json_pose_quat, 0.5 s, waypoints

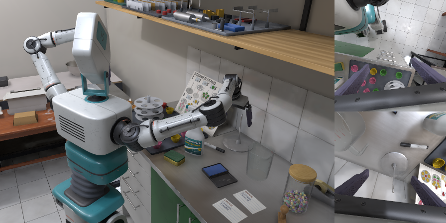R 621 -397 205, 43 -2 -90, 5 100 0, 128. L 285 249 350, 0 0 -100, 0 100 0, 128. Base. Camera -635 -940 878, 71 56 -43, 63 -78 2
{"right": {"position": [0.621, -0.397, 0.205], "rotation": [0.219, 0.025, 0.975, -0.004], "gripper": 0.128}, "left": {"position": [0.285, 0.249, 0.350], "rotation": [0.001, -0.001, 1.000, 0.001], "gripper": 0.128}, "base": [0.000, 0.000, 0.000]}

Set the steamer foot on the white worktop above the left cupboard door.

{"right": {"position": [0.697, -0.378, 0.209], "rotation": [0.259, 0.027, 0.965, -0.006], "gripper": 0.045}, "left": {"rotation": [0.000, -0.001, 1.000, 0.000]}}
